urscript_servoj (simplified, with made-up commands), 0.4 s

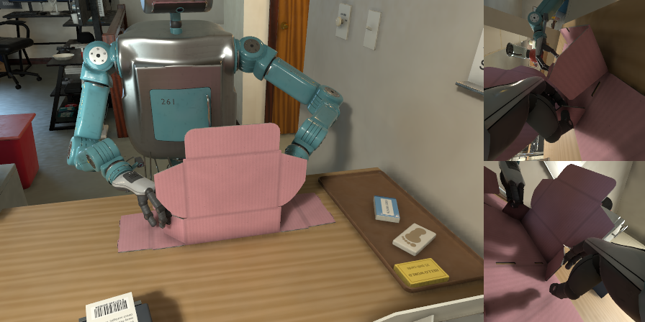R joints 37 16 -21 101 39 -52 -13, 618 -82 44, 39 31 -87, 69 53 50, 45, tips 15 17 124, 21 77 125, 4 77 125. L joints 59 52 -52 95 90 -42 -71, 603 203 37, 55 -10 -83, -7 98 -17, 0, tips 17 -37 105, 19 -51 108, 7 -45 63. Torso joints 215. Base. Camera 1363 -26 593, -87 17 -47, 18 98 1
right: servoj([0.6376, 0.2721, -0.3675, 1.7608, 0.6769, -0.9023, -0.2296])
right: rq_move(137)
right: set_thumb([0.015, 0.017, 0.124])
right: set_index([0.021, 0.077, 0.125])
right: set_middle([0.004, 0.077, 0.125])
left: servoj([1.0284, 0.9021, -0.9145, 1.6659, 1.5703, -0.7349, -1.2338])
left: rq_move(255)
left: set_thumb([0.017, -0.037, 0.105])
left: set_index([0.019, -0.051, 0.108])
left: set_middle([0.007, -0.045, 0.063])
set_torso([0.215])
set_base([0.000, 0.000, 0.0000])

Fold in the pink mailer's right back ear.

right: servoj([0.6033, 0.1677, -0.4741, 1.8378, 0.3792, -0.9269, -0.0091])
right: set_index([0.021, 0.077, 0.126])
left: servoj([1.0233, 0.8990, -0.9170, 1.6578, 1.5721, -0.7332, -1.2389])
left: set_thumb([0.021, -0.054, 0.097])
left: set_index([0.024, -0.031, 0.089])
left: set_middle([0.006, -0.045, 0.063])
set_torso([0.214])
